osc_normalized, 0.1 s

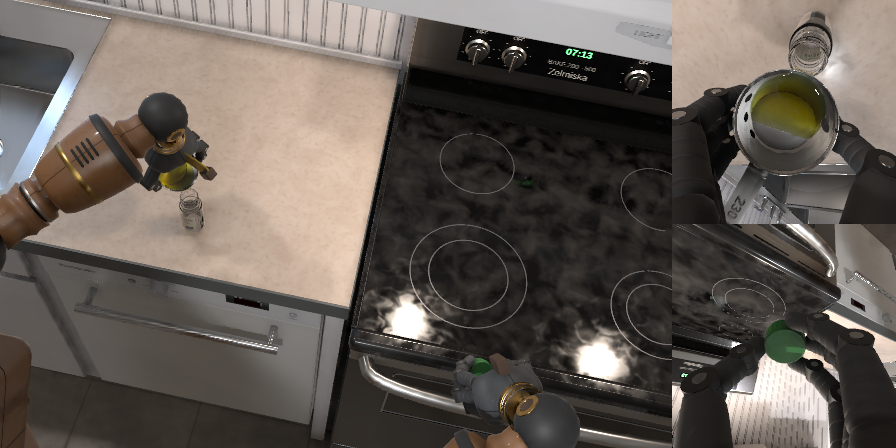R 711 -19 230, 26 54 -80, -96 22 -16, 32, tips 0 -24 145, 23 10 146, 0 25 145, -23 9 146. L 522 613 138, 10 28 -95, -94 -29 -19, 68, tips 0 44 145, 23 -37 146, 0 -41 146, -23 -35 146. Camera 231 -220 1306, 34 42 -84, 83 -55 7

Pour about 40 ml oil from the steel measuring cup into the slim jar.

[0.000, 0.000, 0.000, 0.000, 0.000, 0.000, 0.73, 0.000, 0.000, 0.000, 0.000, 0.000, 0.000, 0.000, 0.000, 0.000, 0.000, 0.000, 0.000, 0.000, 0.000, 0.000, 0.000, 0.000, 0.000, 0.15, 0.000, 0.000, 0.000, 0.000, 0.000, 0.000, 0.000, 0.000, 0.000, 0.000, 0.000, 0.000]
